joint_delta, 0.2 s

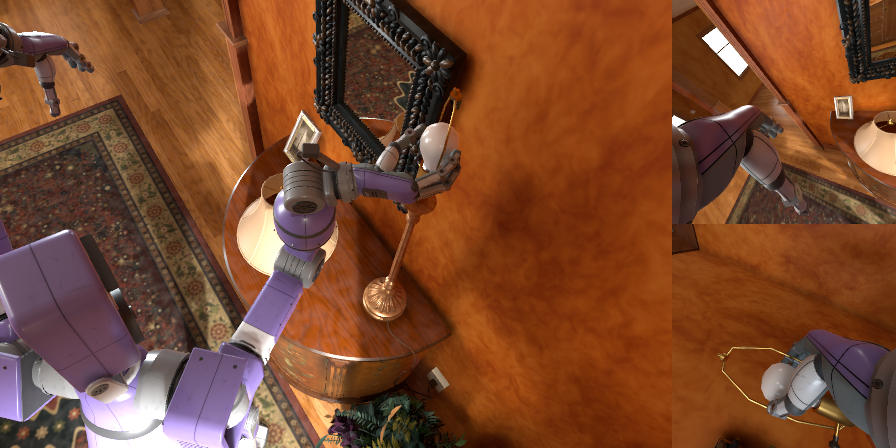R joints 92 13 6 104 -60 -77 93, 404 -478 703, 77 -59 26, -61 -79 0, 55, tips 15 12 125, 21 81 126, 4 82 125, -13 77 122. L joints 146 25 -68 52 80 -115 27, 447 193 635, 0 0 -100, -100 0 0, 96, tips 15 12 123, 21 -106 124, 4 -106 125, -13 -107 122. Torso joints 525. Camera -81 -401 1246, 50 8 -87, 20 -98 3

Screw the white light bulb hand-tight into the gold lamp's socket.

R501499494488479499512501t500499500i500501500m500501500r500501500 L499500500500500500500500
